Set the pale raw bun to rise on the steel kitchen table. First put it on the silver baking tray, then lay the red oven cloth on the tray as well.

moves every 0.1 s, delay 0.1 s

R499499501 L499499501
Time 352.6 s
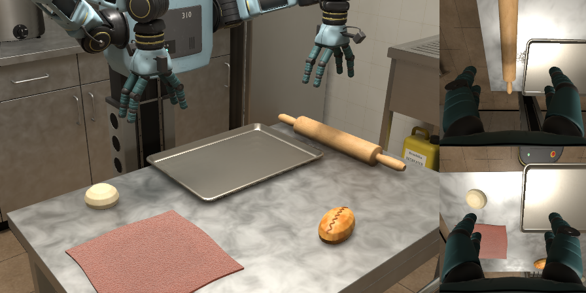C525 R463602507500600500578500562112t519434631i519566631m481566631r481434631e394535539 L570601563500600500422500438112t519566631i519434631m481434631r481566631e566557639

R498499499
R490497493498502500500
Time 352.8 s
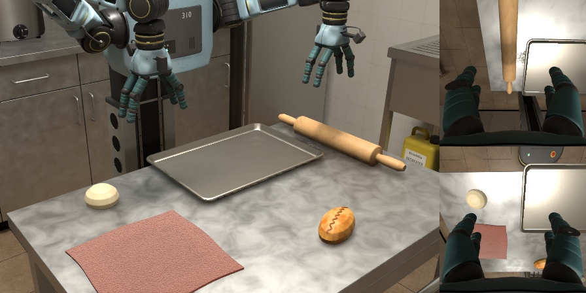C525 R463602507500600500578500562112t519434631i519566631m481566631r481434631e394535539 L570601563500600500422500438112t519566631i519434631m481434631r481566631e566557638

R475493483497505499500
R456490472495509499500
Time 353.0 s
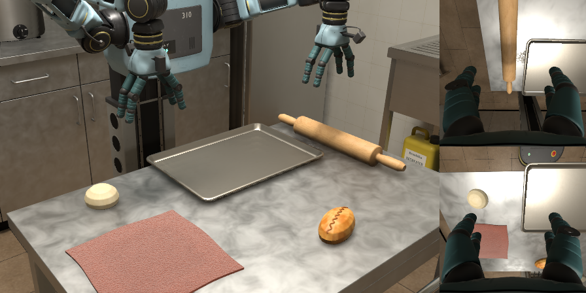C525 R462602506500600499579501561112t519434631i519566631m481566631r481434631e394535539 L570601563500600500422500438112t519566631i519434631m481434631r481566631e566557638

R436491464494512499500
R421496461494515499500
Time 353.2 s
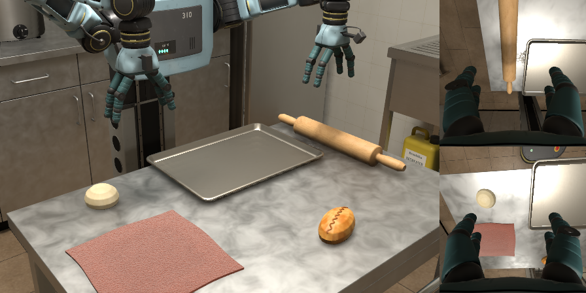C525 R452600499501600496583501555112t519434631i519566631m481566631r481434631e385538541 L570601563500600500422500438112t519566631i519434631m481434631r481566631e566557639

R413507464496515498500 L499500501
R415521471499514498500e448548511
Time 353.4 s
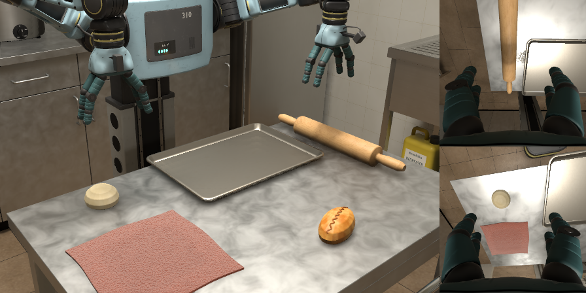C525 R441599494502600493587502550112t519434631i519566631m481566631r481434631e381540543 L569601563500600500422500438112t519566631i519434631m481434631r481566631e566557639

R427536481502511498500e455561506
R447550489504506499500e468566500
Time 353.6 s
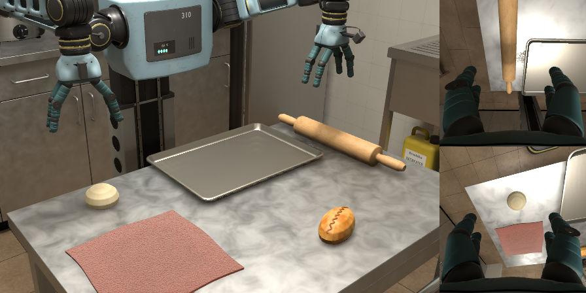C525 R424604488504600493591499541112t519434631i519566631m481566631r481434631e367553545 L569601563500600500422500438112t519566631i519434631m481434631r481566631e566557638

R472557497506500500500e483571492
R497559502506493501500e498568484
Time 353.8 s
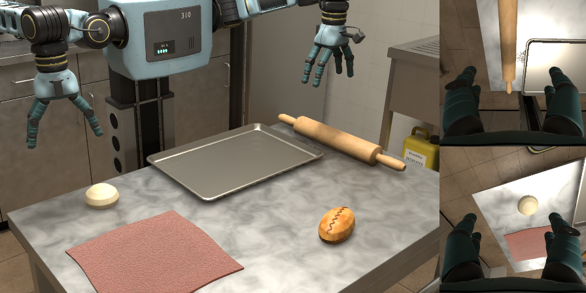C525 R418611486506600495592497539112t519434631i519566631m481566631r481434631e364559546 L569601563500600500422500438112t519566631i519434631m481434631r481566631e566557638

R519553505505488502500e511565480 Le500501499
R534544506502485503500e521558477
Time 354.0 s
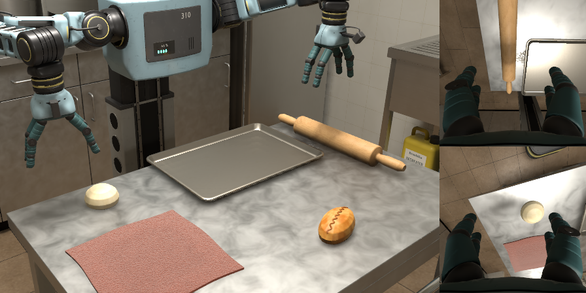C525 R419623487505600501589495545112t519434631i519566631m481566631r481434631e363575542 L569601562500600500422500438112t519566631i519434631m481434631r481566631e566558638

R542532506500484504500e528546476
R542521506499485504500e530534478
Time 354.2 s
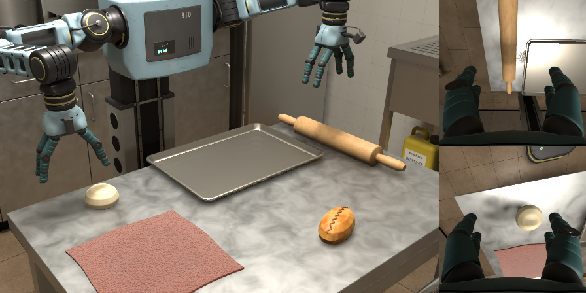C525 R423629487504600502586496551112t519434631i519566631m481566631r481434631e365580540 L569601562500600500422500438112t519566631i519434631m481434631r481566631e566558638

R535512505498488503500e525522483
R523505504498492502500e517512489 L500499502
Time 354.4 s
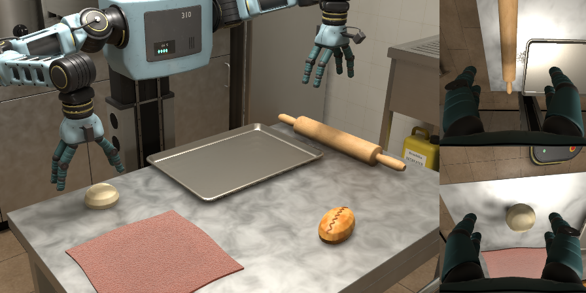C525 R432633488501600501581498559112t519434631i519566631m481566631r481434631e372588535 L570601562500600500422500438112t519566631i519434631m481434631r481566631e567558638

R511502502
hold
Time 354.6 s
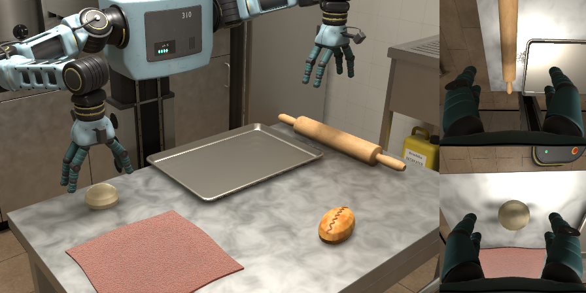C525 R434633488500600500579500562112t519434631i519566631m481566631r481434631e373589534 L570601563500600500422500438112t519566631i519434631m481434631r481566631e567558638

hold
R500499501
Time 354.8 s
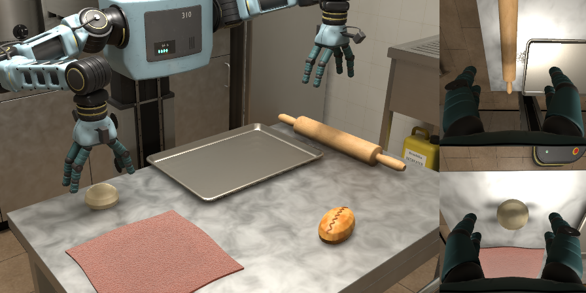C525 R435633488500600500578500562112t519434631i519566631m481566631r481434631e374589534 L569601563500600500422500438112t519566631i519434631m481434631r481566631e567558638

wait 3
R500499502
R500498503
hold
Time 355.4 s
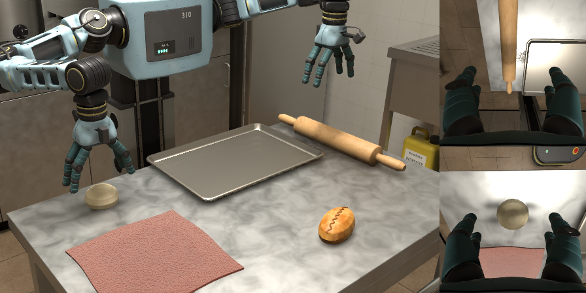C525 R435633488500600500578500562112t519434631i519566631m481566631r481434631e374589534 L569601563500600500422500438112t519566631i519434631m481434631r481566631e566558638

hold
hold
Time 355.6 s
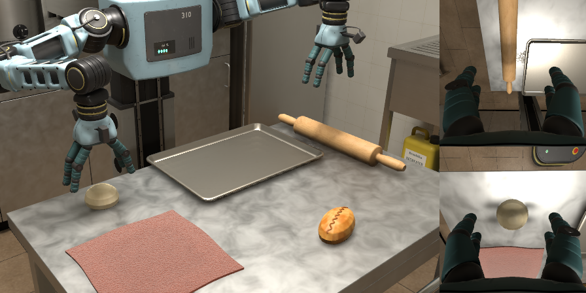C525 R435633489500600500578500562112t519434631i519566631m481566631r481434631e374589534 L569601563500600500422500438112t519566631i519434631m481434631r481566631e566558638

R499508502t500506500i500494500m500494500r500506500
R499518502t500512500i500488500m500488500r500512500
R499527503t500512500i500489500m500489500r500511500
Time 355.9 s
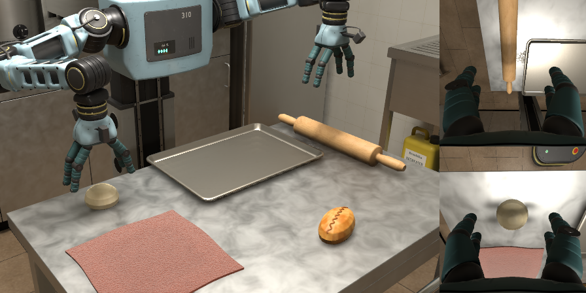C525 R435634489500600500578500562108t519438631i519563631m481563631r481437631e374589534 L570601563500600500422500438112t519566631i519434631m481434631r481566631e566558638

R499529503t500501500i500498500m500498500r500502500
R499525503t500501500i500497500m500497500r500503500
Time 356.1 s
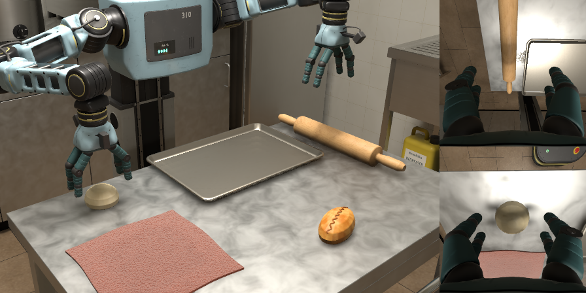C525 R435638489500600500578500562095t519445631i519556632m481556632r481444632e373589535 L570601563500600500422500438112t519566631i519434631m481434631r481566631e566558638

R499519503t500501500i500499500m500499500r500501500
R499512502t500504500i500496500m500496500r500504500
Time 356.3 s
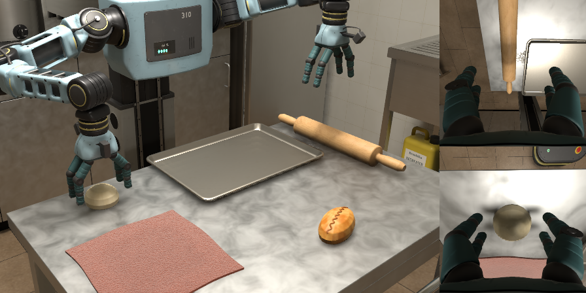C525 R435643489500600500578500562096t519444631i519556632m481556632r481444632e373590535 L569601563500600500422500438112t519566631i519434631m481434631r481566631e566558638

hold
hold
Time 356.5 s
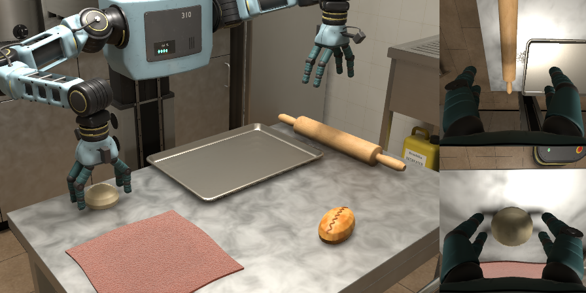C525 R434645489500600500578500562091t519446631i519554632m481554632r481446632e373590535 L569601563500600500422500438112t519566631i519434631m481434631r481566631e567558638

Rt500502500i500497500m500497500r500503500
Rt500499500i500501500m500501500r500499500
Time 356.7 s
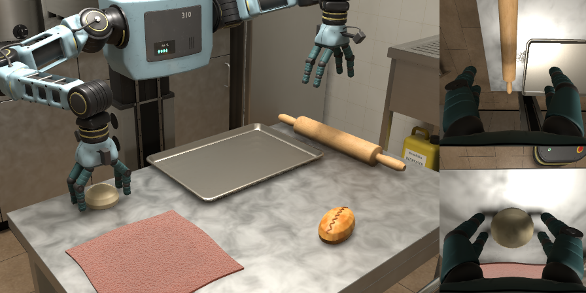C525 R434646489500600500578500562087t519448631i519552631m481552631r481448631e373590535 L570601563500600500422500438112t519566631i519434631m481434631r481566631e567558638

Rt500502500i500497500m500497500r500503500
Rt500510500i500491500m500491500r500509500
Rt500511500i500489500m500489500r500511500
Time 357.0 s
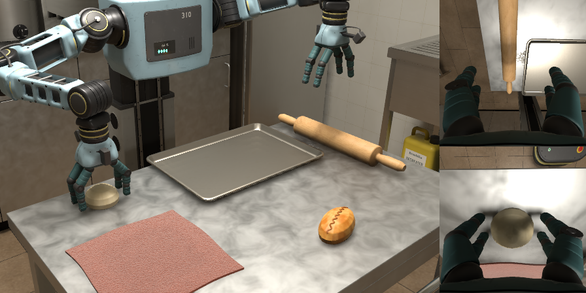C525 R434646489500600500578500562086t519449631i519551631m481551631r481449631e373590535 L570601563500600500422500438112t519566631i519434631m481434631r481566631e566558638

Rt500511500i500489500m500489500r500511500
Rt500501500i500499500m500499500r500501500
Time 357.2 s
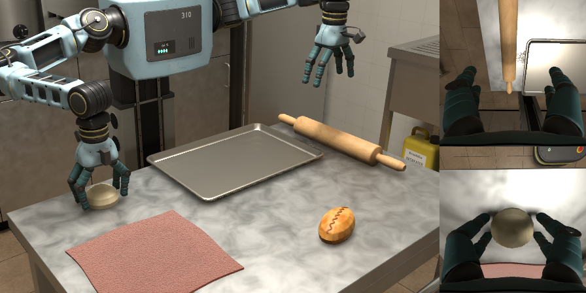C525 R434646489500600500578500562070t519457631i519544632m481544632r481456632e373590535 L570601563500600500422500438112t519566631i519434631m481434631r481566631e566558638

Rt500502500i500497500m500497500r500503500
Rt500504500i500496500m500496500r500504500
hold
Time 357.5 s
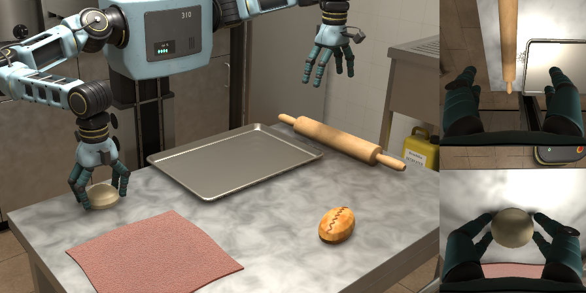C525 R434646489500600500578500562065t519459632i519541632m481541632r481458632e373590535 L569601563500600500422500438112t519566631i519434631m481434631r481566631e567558638

Ri500496500m500496500r500504500
Rt500502499i500496499m500496499r500504499
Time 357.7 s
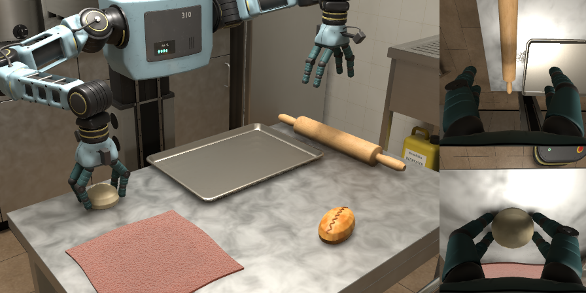C525 R434646489500600500578500562059t519463632i519538632m481539632r481461632e373590535 L569601563500600500422500438112t519566631i519434631m481434631r481566631e567558638

Rt500502499
R500494502500498500500t500502500i500497500m500496500r500504500
R501486502500496500500t500502500i500497500
